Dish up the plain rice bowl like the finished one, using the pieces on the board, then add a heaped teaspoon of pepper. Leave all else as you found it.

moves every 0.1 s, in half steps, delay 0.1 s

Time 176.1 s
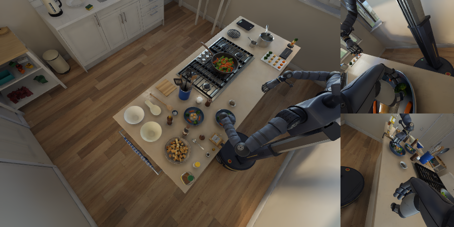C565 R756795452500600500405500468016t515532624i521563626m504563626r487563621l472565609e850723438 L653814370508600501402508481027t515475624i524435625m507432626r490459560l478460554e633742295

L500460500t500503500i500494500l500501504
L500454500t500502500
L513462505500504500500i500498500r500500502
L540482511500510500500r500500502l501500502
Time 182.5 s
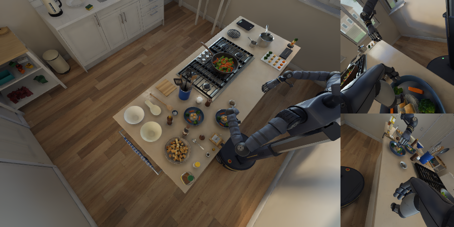C565 R756795452500600500405500468016t515532624i521563626m504563626r487563621l472565609e850723438 L660804385506600504415507447037t515479624i524427625m507427625r490460566l479461560e635746296

L490498481490510489500t500509500i500491500m500491500
L486498472485514484500
L483498467482518481500
L480496464482520479500
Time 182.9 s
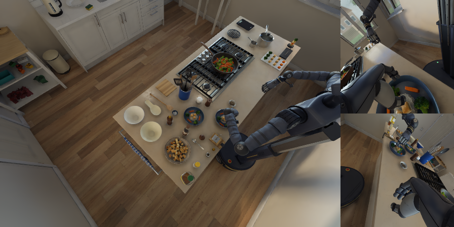C565 R756795452500600500405500468016t515532624i521563626m504563626r487563621l472565609e850723438 L658804379517598492411511455054t515488624i524419625m507418626r490460566l479461560e633744299

L481496465480520479500
L483498465480518479500
L483502467482518479500
L484514470483516484500
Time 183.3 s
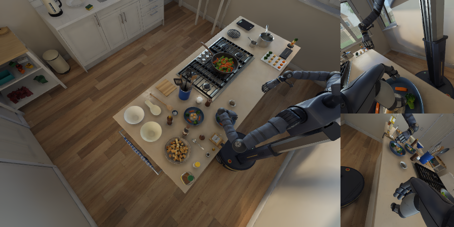C565 R756795452500600500405500468016t515532624i521563626m504563626r487563621l472565609e850723438 L655803372528593478409519465055t515488624i524419625m507418626r490460566l479461560e630745304

L487526476487514487500
L495540486492508492500
L499548496
L500542498
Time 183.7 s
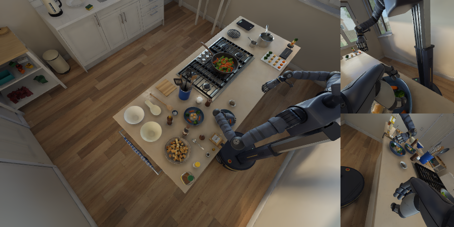C565 R756795452500600500405500468016t515532624i521563626m504563626r487563621l472565609e850723438 L653810368534588468408525470055t515488624i524419625m507418626r490460566l479461560e632750308

L500528500
L500518500
L500510500
L498506501
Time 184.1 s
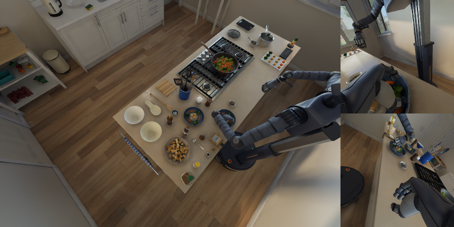C565 R756795452500600500405500468016t515532624i521563626m504563626r487563621l472565609e850723438 L653815368534589468408525470055t515488624i524419625m507418626r490460566l479461560e633752310

L495502505
L492500508
L491500512
L491500512
